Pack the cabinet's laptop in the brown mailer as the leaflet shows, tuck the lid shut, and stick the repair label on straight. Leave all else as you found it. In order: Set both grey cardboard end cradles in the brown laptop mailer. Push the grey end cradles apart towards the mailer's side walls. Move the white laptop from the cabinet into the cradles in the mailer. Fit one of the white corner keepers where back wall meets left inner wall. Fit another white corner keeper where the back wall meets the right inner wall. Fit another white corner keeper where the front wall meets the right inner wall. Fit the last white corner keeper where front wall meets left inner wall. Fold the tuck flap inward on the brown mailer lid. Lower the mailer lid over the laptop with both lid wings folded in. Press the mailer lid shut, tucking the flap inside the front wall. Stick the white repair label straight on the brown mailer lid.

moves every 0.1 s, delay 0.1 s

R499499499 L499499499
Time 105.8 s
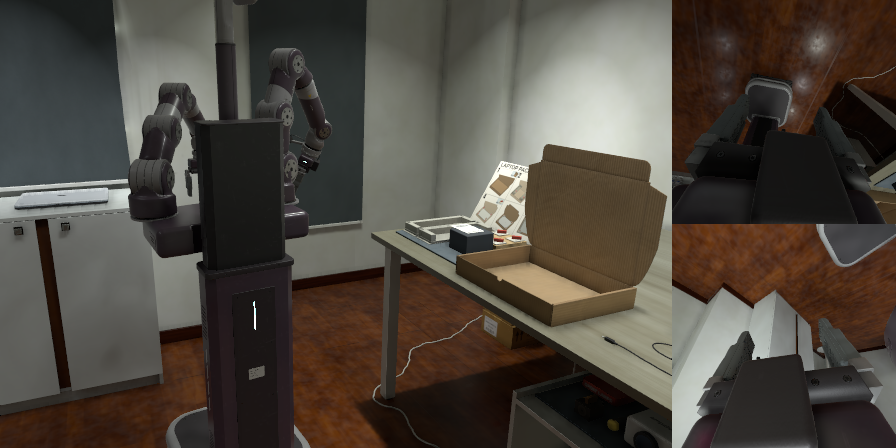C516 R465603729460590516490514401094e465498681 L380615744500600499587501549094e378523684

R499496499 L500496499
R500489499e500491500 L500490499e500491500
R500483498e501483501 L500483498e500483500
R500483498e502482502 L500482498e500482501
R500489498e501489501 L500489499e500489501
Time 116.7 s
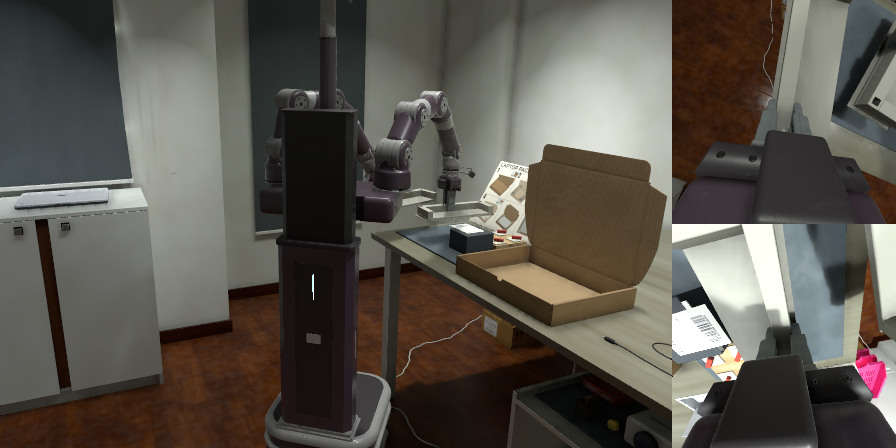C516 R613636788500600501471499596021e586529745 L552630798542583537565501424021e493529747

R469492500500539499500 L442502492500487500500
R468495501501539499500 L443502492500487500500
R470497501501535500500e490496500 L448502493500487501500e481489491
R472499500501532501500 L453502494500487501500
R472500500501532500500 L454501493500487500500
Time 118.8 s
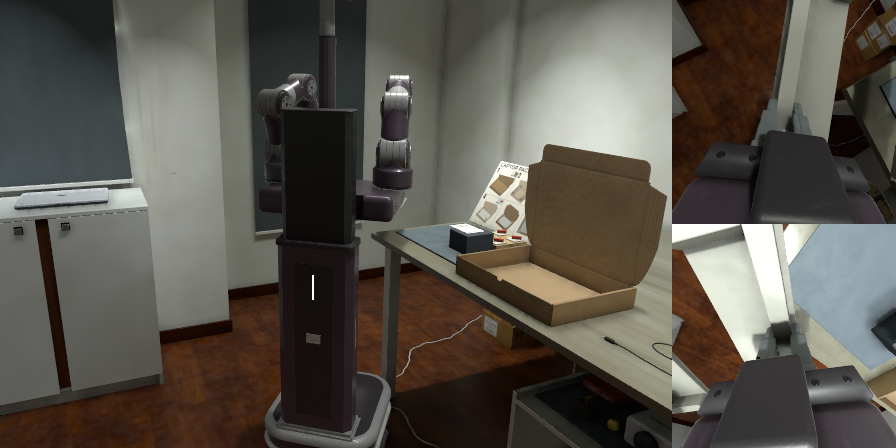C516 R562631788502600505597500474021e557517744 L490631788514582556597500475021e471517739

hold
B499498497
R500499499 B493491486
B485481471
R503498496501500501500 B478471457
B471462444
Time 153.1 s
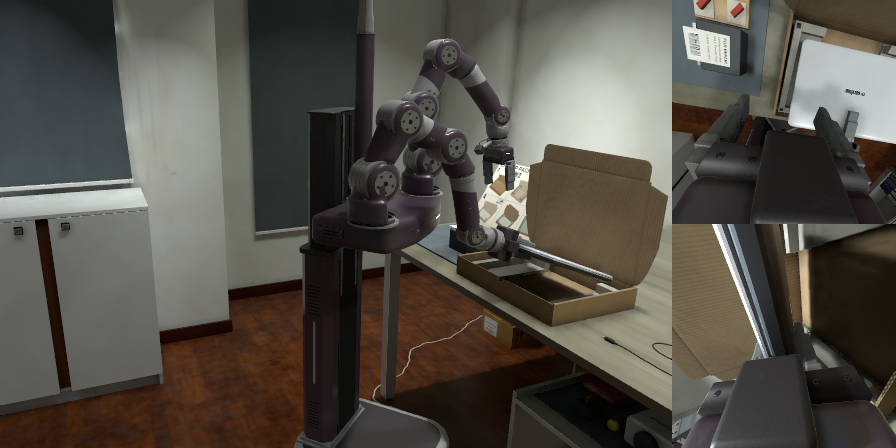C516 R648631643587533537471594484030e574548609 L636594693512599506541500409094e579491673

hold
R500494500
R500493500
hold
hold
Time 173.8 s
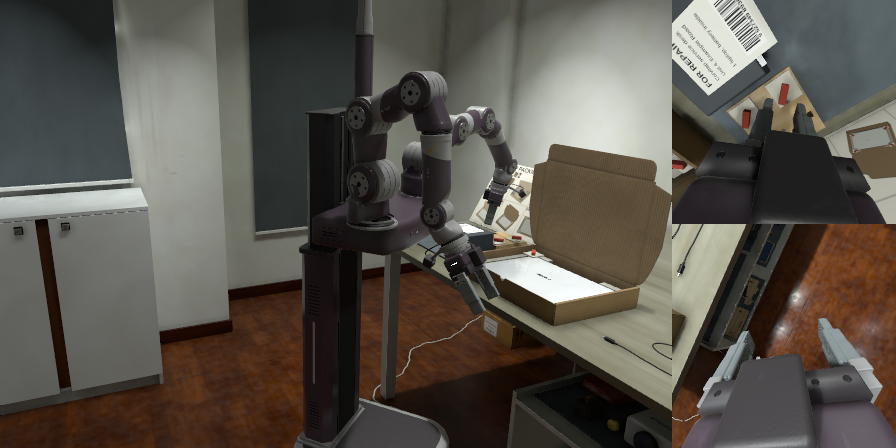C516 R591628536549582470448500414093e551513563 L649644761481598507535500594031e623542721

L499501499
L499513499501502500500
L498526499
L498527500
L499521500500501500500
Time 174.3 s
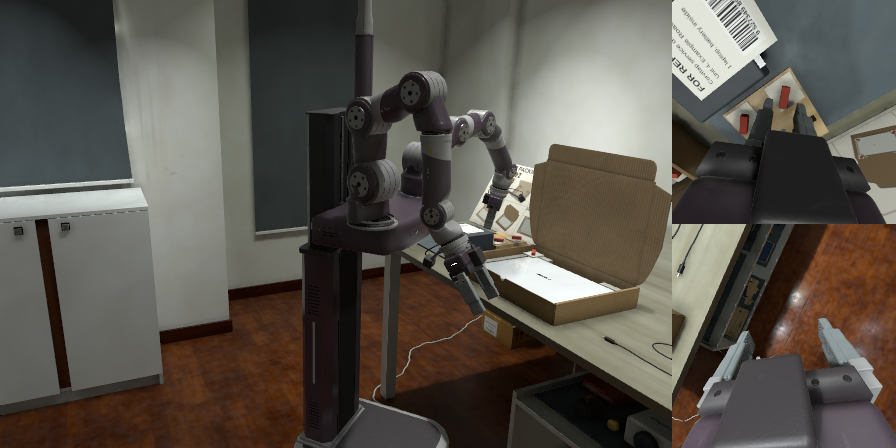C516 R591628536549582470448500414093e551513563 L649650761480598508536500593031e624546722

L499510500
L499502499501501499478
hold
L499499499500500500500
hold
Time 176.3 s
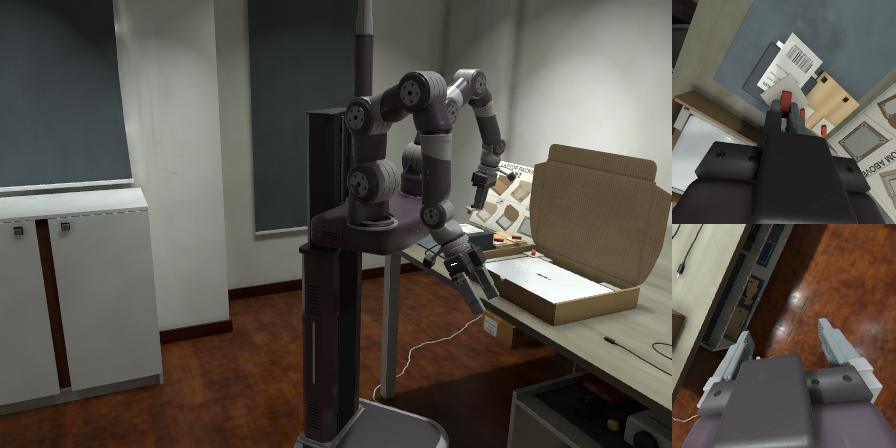C516 R591628536549582470448500414093e551513563 L632624736487599511568500574012e608511703

L516506449497539499500
L522506450497541499500
L525506451498542499500
L528506453498542499500
L529506453498541499500
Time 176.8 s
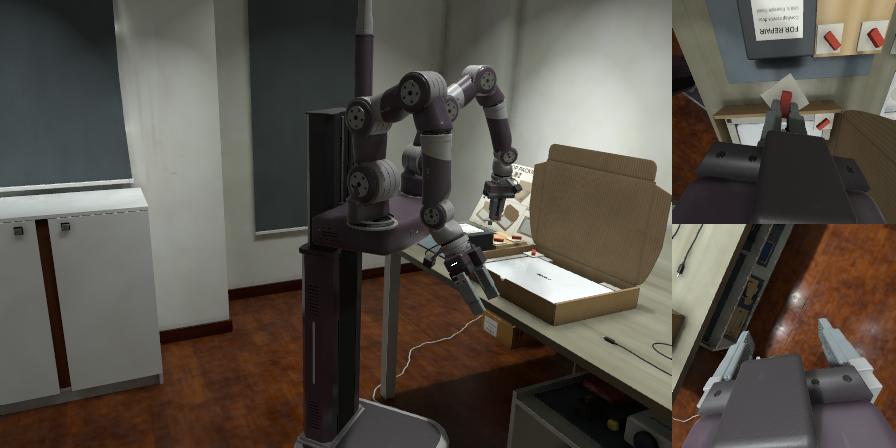C516 R591628536549582470448500414093e551513563 L642627710498599514600501509012e612509688

L529506454498540499500
L530506454499541498500
L530506454499540498500
L530506453500539498500
L530506453500539498500
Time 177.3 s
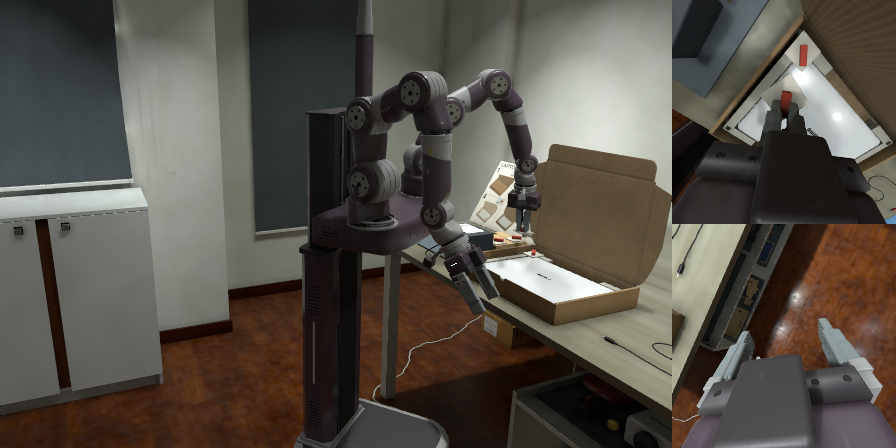C516 R591628536549582470448500414093e551513563 L659630686508599510578500438012e621512676

L529505453500538497500
L529505453500537497500
L529505453500536497500
L529505453500534497500
L529505453500532497500
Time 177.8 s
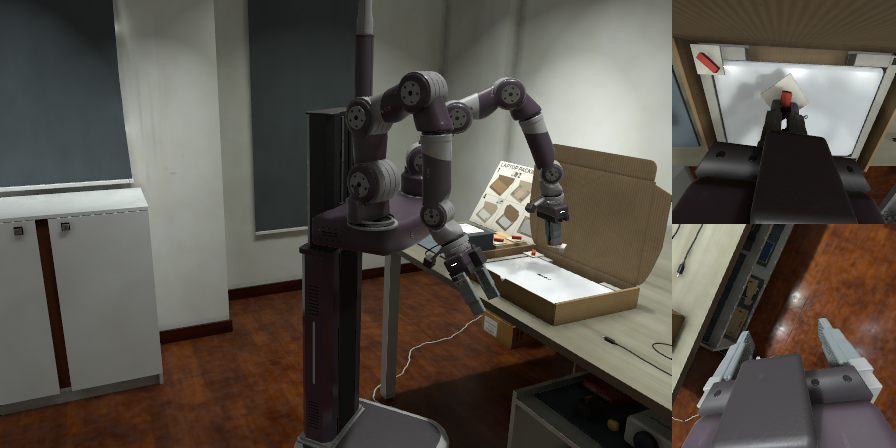C516 R591628536549582470448500414093e551513563 L676634661516599503520499402012e629518663

L529505454500528497500
L529505453500522497500
L528505454500515498500
L528505454499510499500
L529505454499508499500
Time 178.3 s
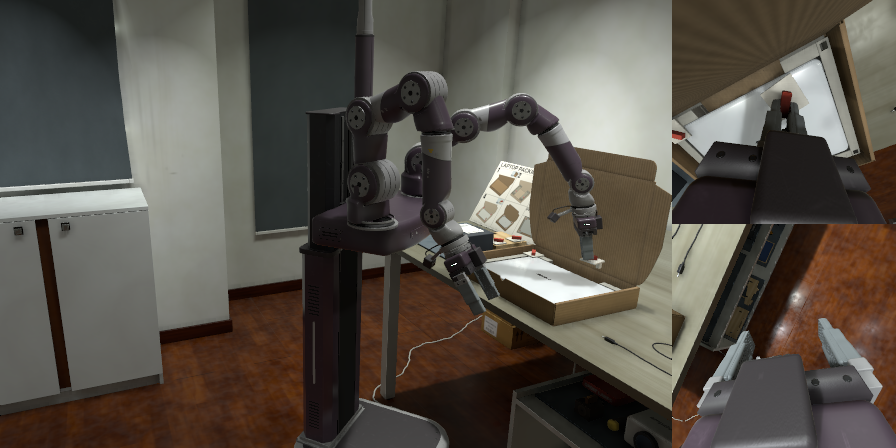C516 R591628536549582470448500414093e551513563 L693637637519598496475501403012e635529652

L529505454499508499500
L526505458499507499500
L516503474
L505501491
hold
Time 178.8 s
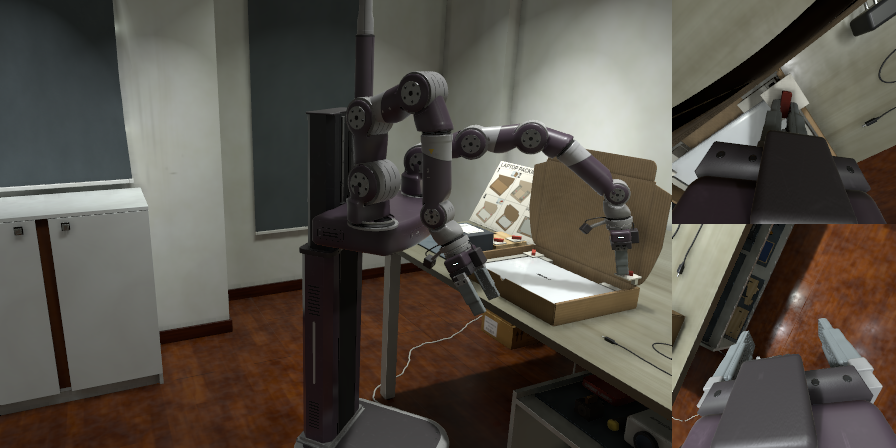C516 R591628536549582470448500414093e551513563 L707640616518598493463501407012e641546642

hold
hold
hold
L497505508
L494511516
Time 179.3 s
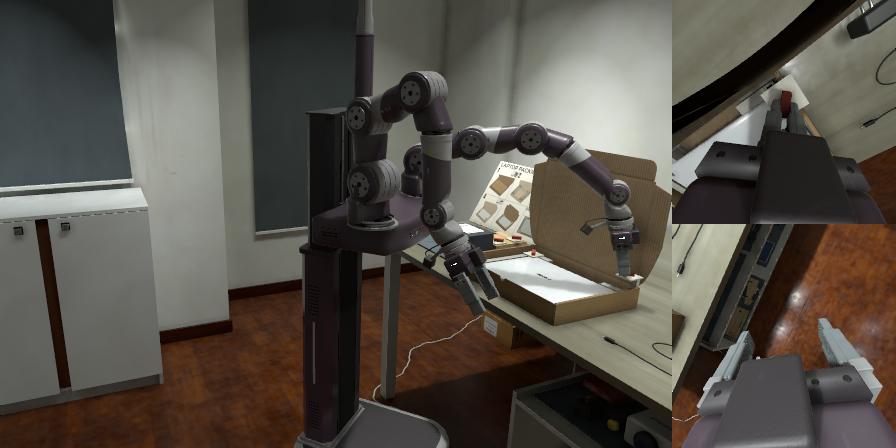C516 R591628536549582470448500414093e551513563 L707640615519598493463500407012e641547641

L492514519
L492514518500501500500
L495511511
L498509504
L501507500
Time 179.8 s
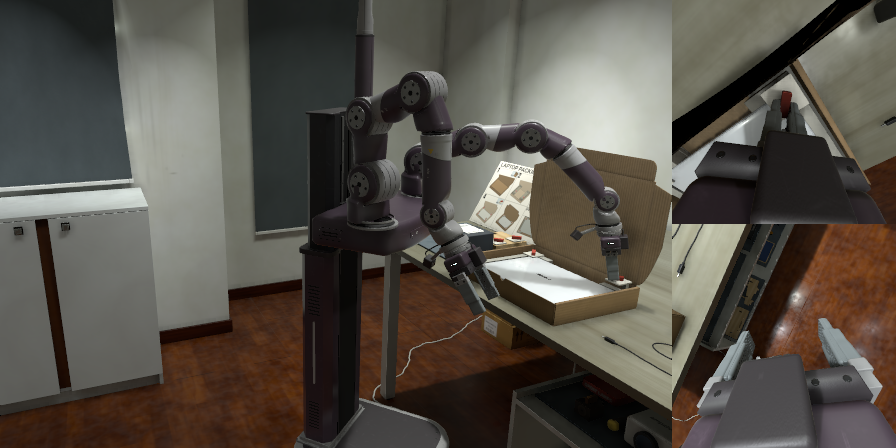C516 R591628536549582470448500414093e550513563 L704647623519598492462500407012e642546645

L502504499
L500502499
L498501499
L499500499
L501500499
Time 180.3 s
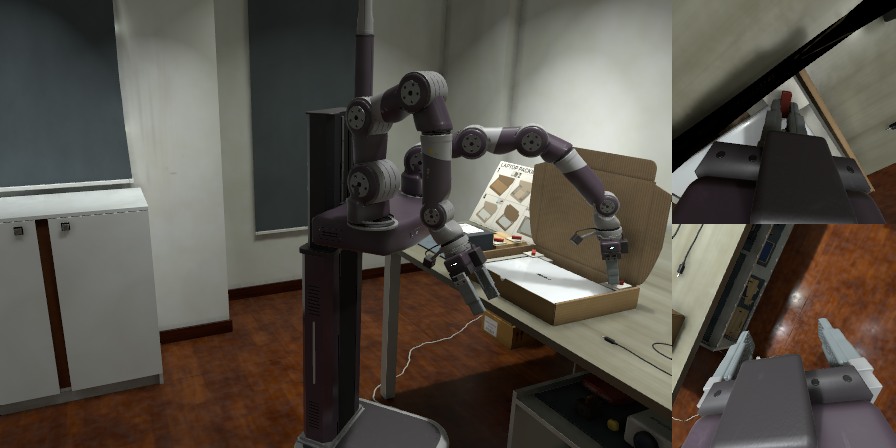C516 R591628536549582470448500414093e551513563 L704650623519598493463501407012e642549645

L502500500
L502501502
L500501502
L499501502
L499501501
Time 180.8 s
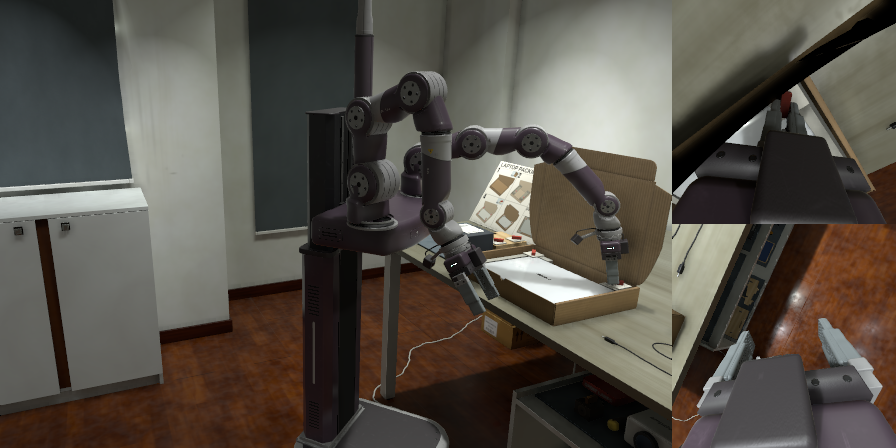C516 R591628536549582470448500414093e551513563 L704650623519598492462500407012e642549645

L500501500
hold
hold
hold
L500504500
L499508500
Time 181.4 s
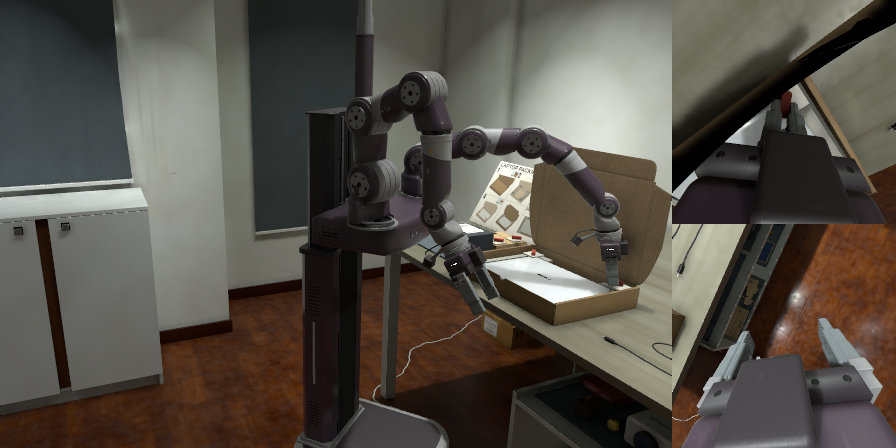C516 R591628536549582470448500414093e551513563 L704651623519598492462500407012e642550645

L499510500
L500509500
L500505500
hold
L499502500
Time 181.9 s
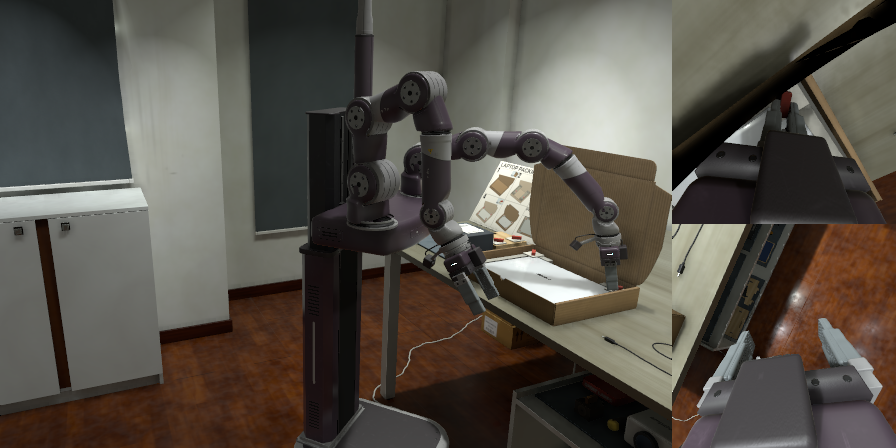C516 R591628536549582470448500414093e551513563 L704654623519598492462500407012e643553645

L499500500500500500517
hold
hold
hold
L499496501
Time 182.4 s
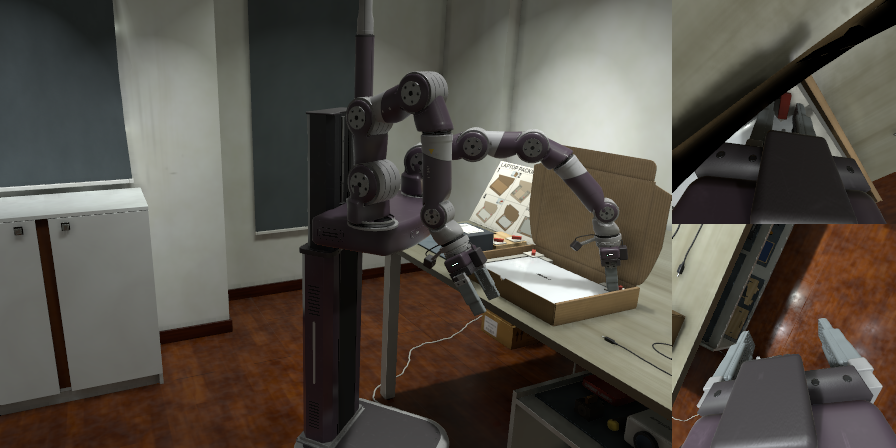C516 R591628536549582470448500414093e551513563 L704654623519598493462500407029e643553645

L499482501
L497468503
L489465511500502500500
L481470522501505501500
L475480533501507501500
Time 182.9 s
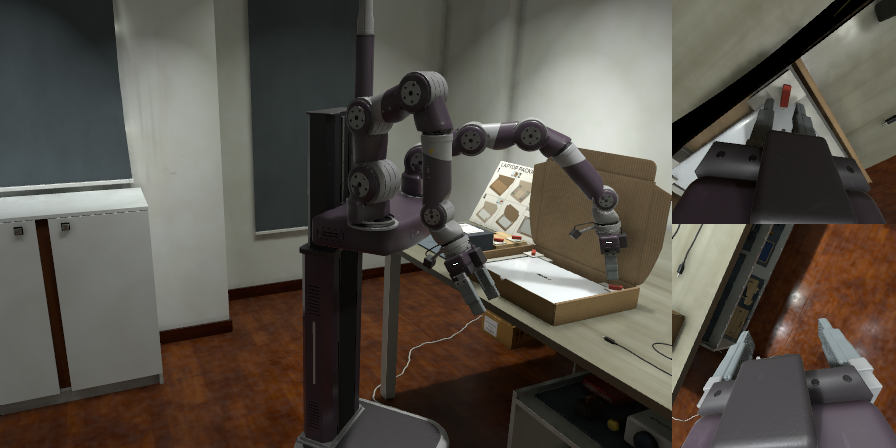C516 R591628536549582470448500414093e551513563 L703644625519598492461500408029e640542646

L470488539501509502500
L467492542501509502500
L467493543501508501500
L467493543501507501500
L467492543501507501500
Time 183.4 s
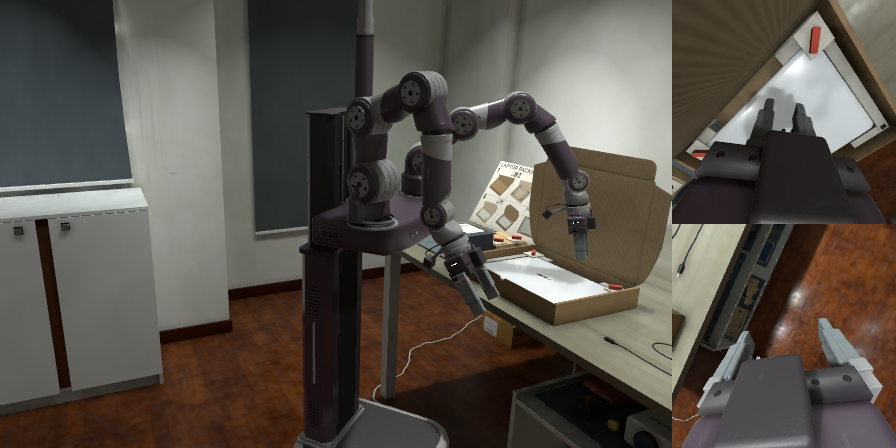C516 R591628536549582470448500414093e551513563 L687637645517598490448501415029e634526658

L467492543500507501500
L467493543500506501500
L467493543500505501500
L467493543501504501500
L467493543501503501500
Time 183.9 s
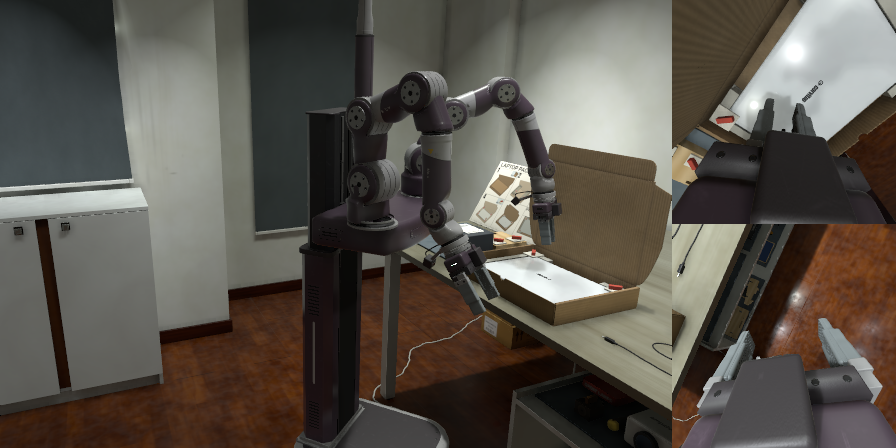C516 R591628536549582470448500414093e551513563 L669633667515598488438500421029e624516672

L468493543500502500503
L470494545500500500500
L472495547500498500500
L478497549500496500500
L485499551501493500500
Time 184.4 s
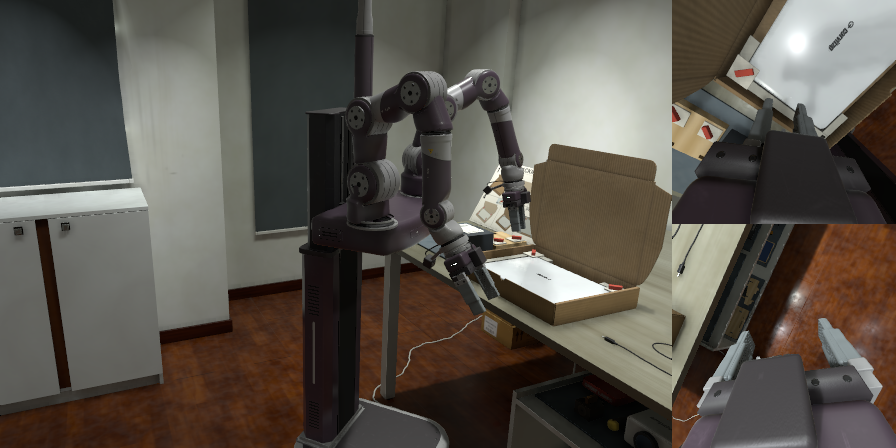C516 R591628536549582470448500414093e551513563 L653629690516598487437500422032e612511686

L494503552501489500500
L502505553501487500500
L510508552501488501500
L517510549501490501500
L524511546501492500500
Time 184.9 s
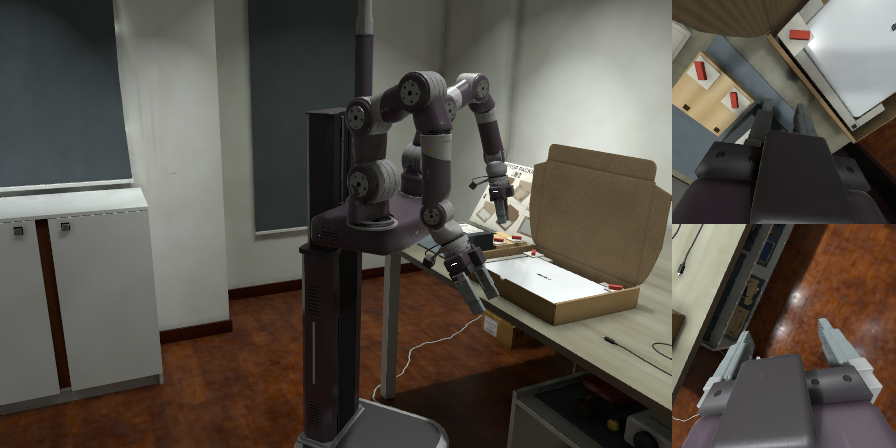C516 R591628536549582470448500414093e551513563 L651631718518598490452500412032e610516701

L528512544501494499500
L529513542501495499500
L529513541501496500500
L530512541501497500500
L528511539501497499500
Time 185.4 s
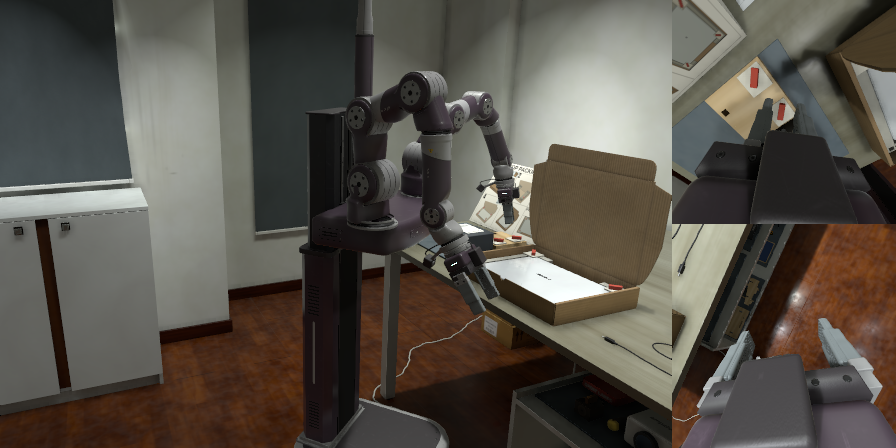C516 R591628536549582470448500414093e551513563 L665638742519598491462499407032e618531715

L517507524
L505502508501499499500
hold
hold
hold
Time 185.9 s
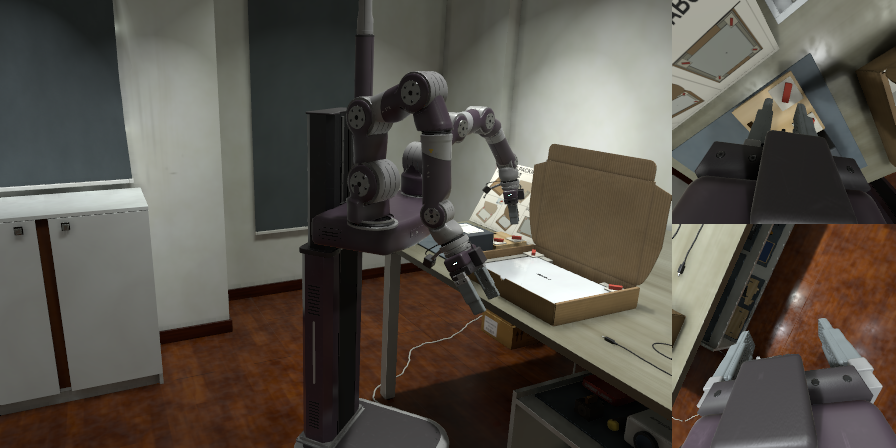C516 R591628536549582470448500414093e551513563 L672642753519598492465500406032e622541720

hold
hold
L503510497
L505521495
L505525494500501500500
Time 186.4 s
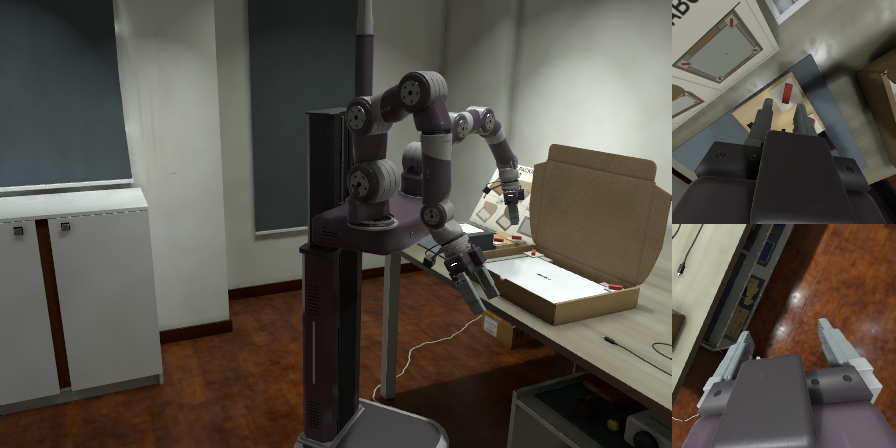C516 R591628536549582470448500414093e551513563 L673644753519598493465500406032e622543720

L504523495
L502520497
L500514499
L499507500
L499501500500500499478
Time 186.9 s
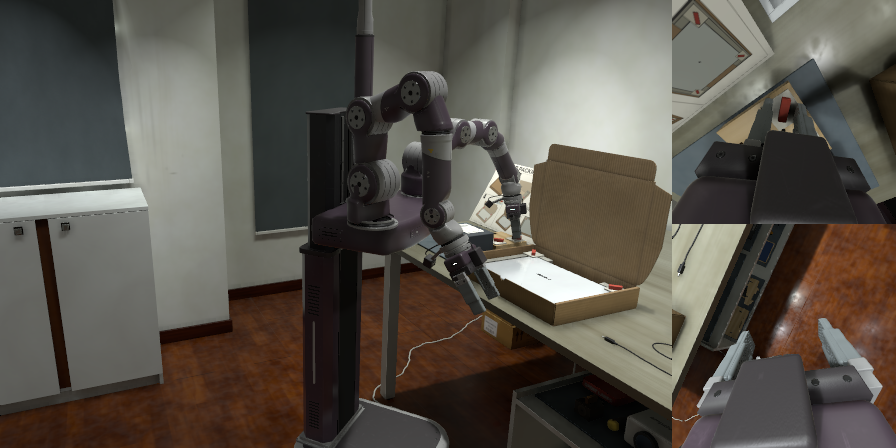C516 R591628536549582470448500414093e551513563 L675656751519598492464500407032e625553721

hold
hold
L499499499501500500497
hold
L499499499500500500497
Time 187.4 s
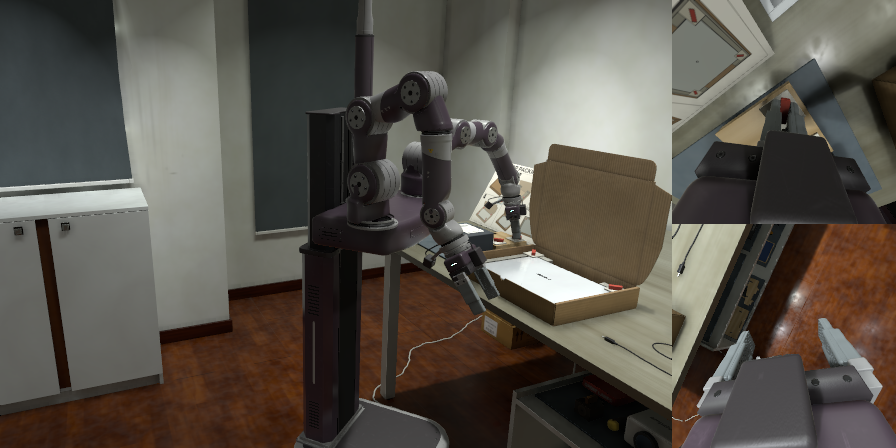C516 R591628536549582470448500414093e551513563 L675656751520598493464500407012e625553721

L499496500500500500497
L499485500500500500497
L497471500500500500497
L488461501500498500505
L478457499499497500500
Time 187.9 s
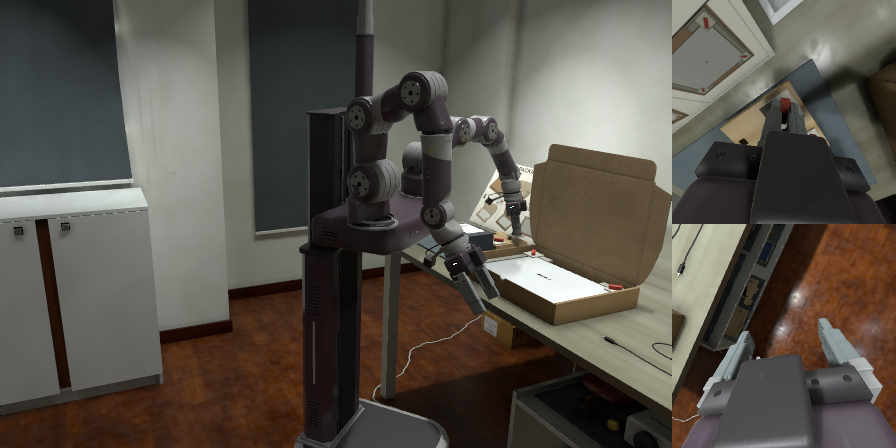C516 R591628536549582470448500414093e551513563 L675650751520598493464501407012e624548720

L468462491499498500500
L462470481499499501500
L459477472
L460482467
L463486462500501501500
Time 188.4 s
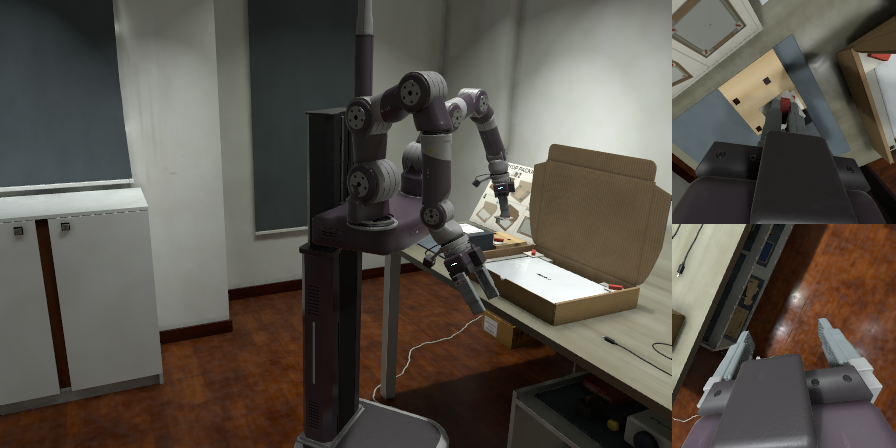C516 R591628536549582470448500414093e551513563 L659632744521598494467501405012e613525714

L467490457499502501500
L473493452499502502500
L479496449498500503500
L486499447497494505500
L492501445497487506500
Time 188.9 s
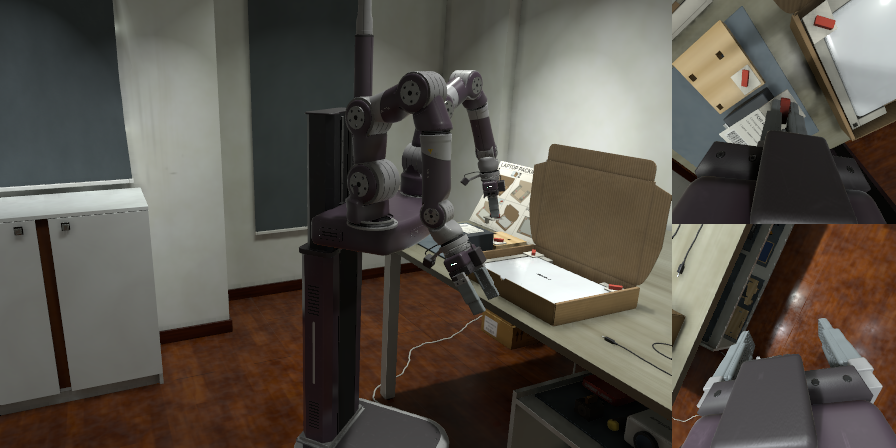C516 R591628536549582470448500414093e551513563 L644627720519598493466500406012e604512700

L497503445497484506500
L501504445497484506500
L503505446498485506500
L505505447499485505500
L506506446500485505500
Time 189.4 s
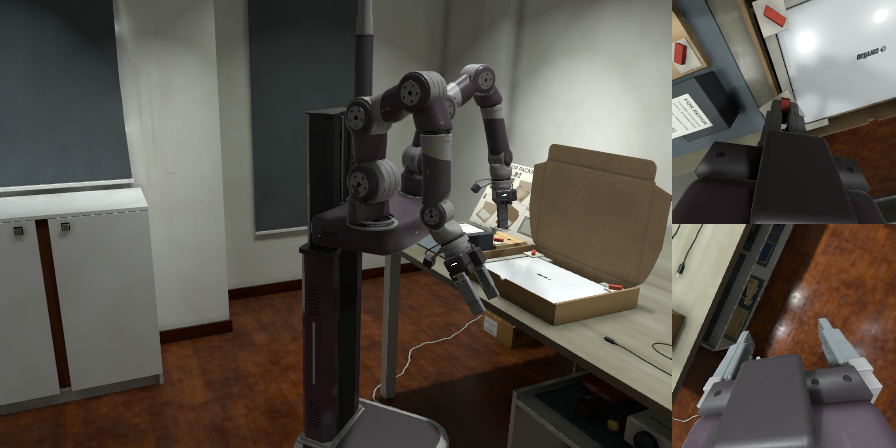C516 R591628536549582470448500414093e551513563 L643629691509599495494495400012e611508685

L506505446501485504500
L506505447501485503500
L506505446501485502500
L506505446502485502500
L506505447503484501500
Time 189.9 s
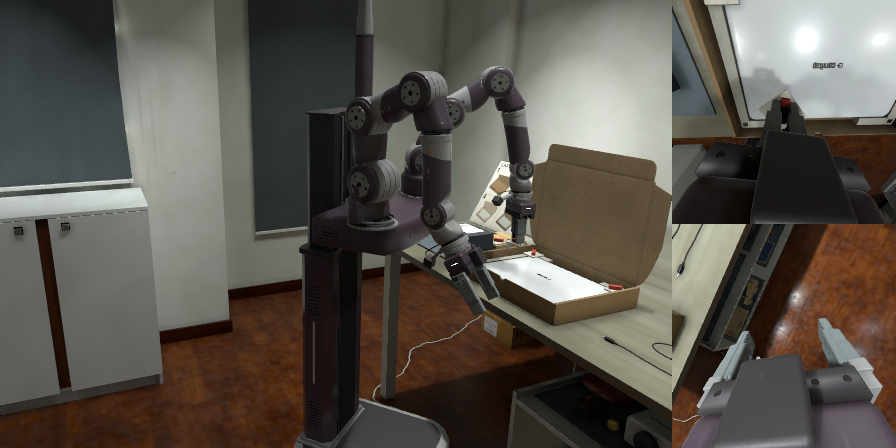C516 R591628536549582470448500414093e551513563 L648633663503600500522499403012e620510665

L506506447503483500500
L506506447503482499500
L506505447502481498500
L506505447502480497500
L506505447503479496500
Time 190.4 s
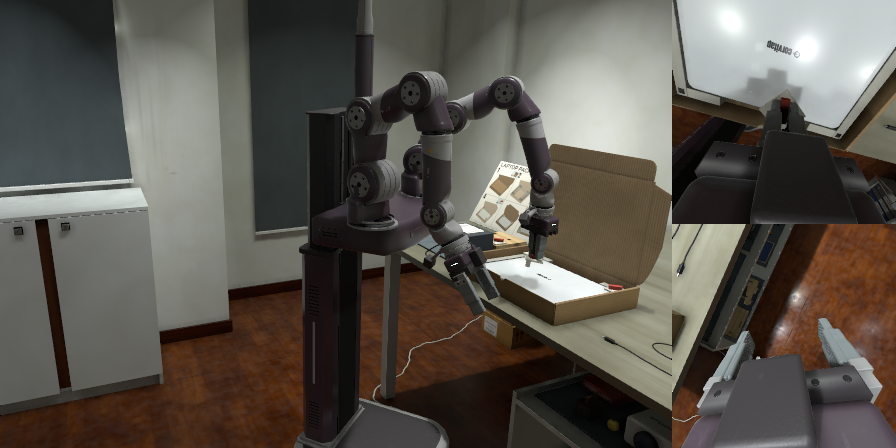C516 R591628536549582470448500414093e551513563 L652636635502600508553506415012e622517644

L507505447503478496500
L506506448502478495500
L507506447502477494500
L507505447501476493500
L506505451501478493500
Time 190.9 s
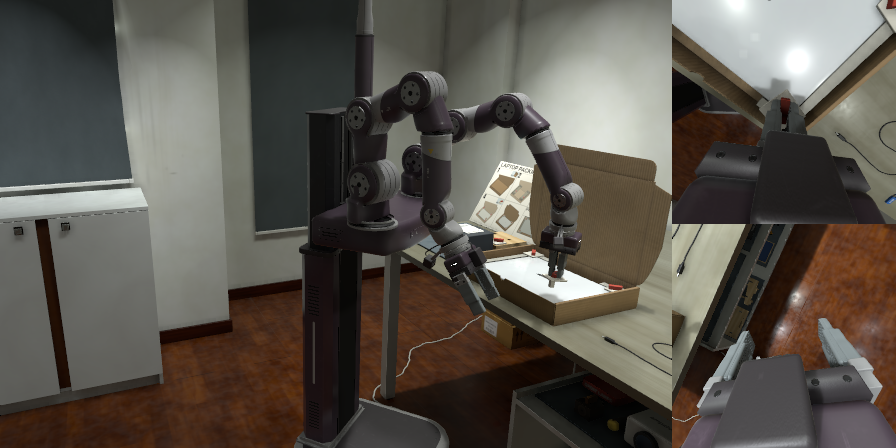C516 R591628536549582470448500414093e551513563 L657639607505598517583506444012e621528626

L503503470500486495500
L501501490
hold
L500499502500500500500
hold
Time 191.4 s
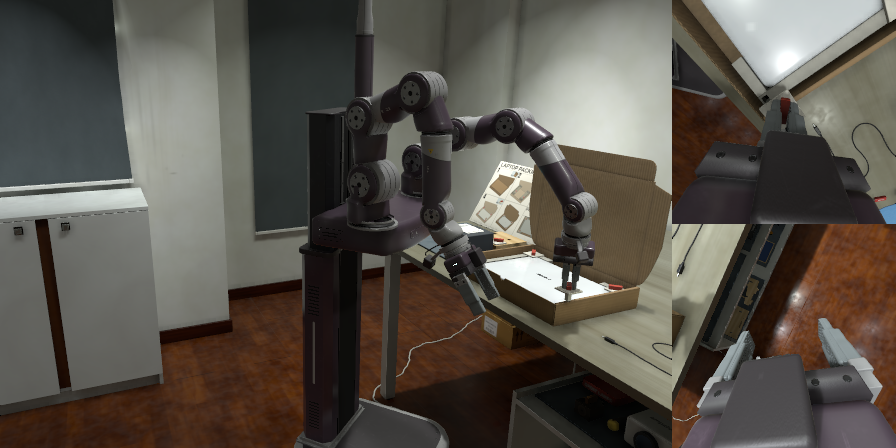C516 R591628536549582470448500414093e551513563 L659641593508598519593500463012e620536618

hold
hold
hold
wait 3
L500500501
hold
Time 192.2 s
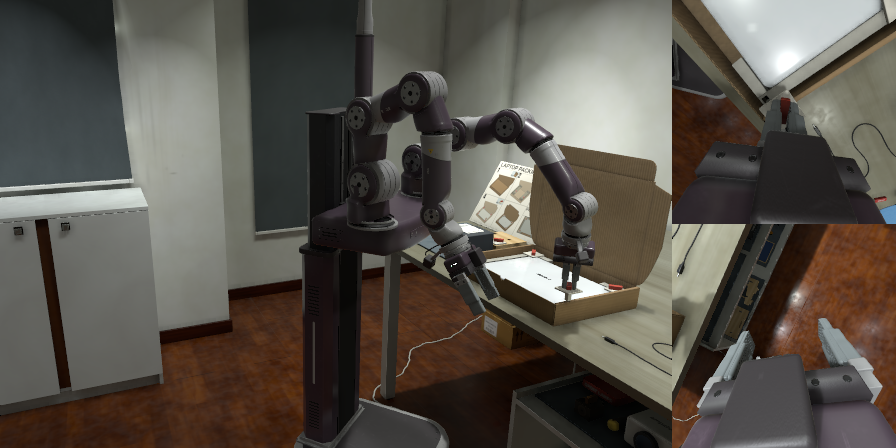C516 R591628536549582470448500414093e551513563 L659641593508598520593500463012e620536618

hold
hold
L494504508
L489509515
L487511517
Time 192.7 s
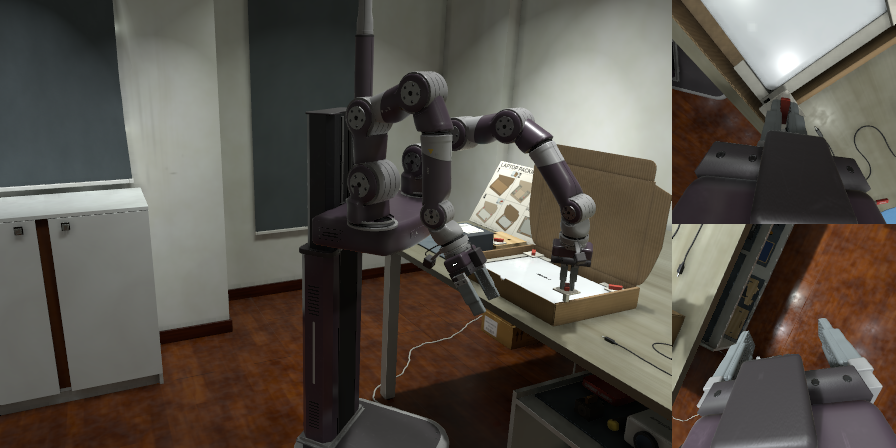C516 R591628536549582470448500414093e551513563 L658643595508598520593500463012e620536618

L487512517
L489516514502501502500
L497512505
L500507502
L500505502
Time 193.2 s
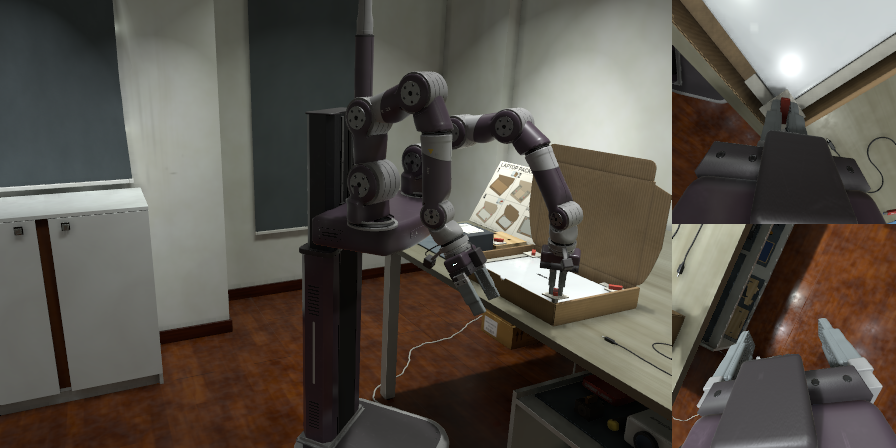C516 R591628536549582470448500414093e551513563 L654648600507598519593501462012e620536619

L500502501
L501500500
L501500501
L501501503500500499500
L500501503
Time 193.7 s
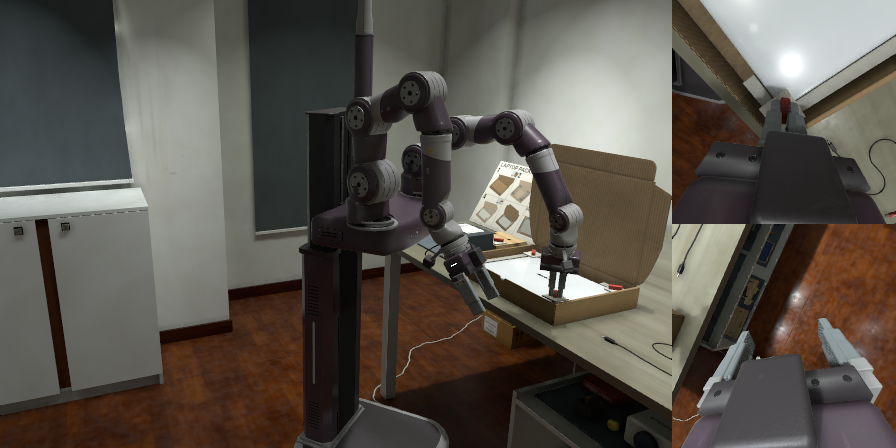C516 R591628536549582470448500414093e551513563 L654650601507598519593501462012e620537619

L498501503
L498500501
L498500500
L499501500
L500501501
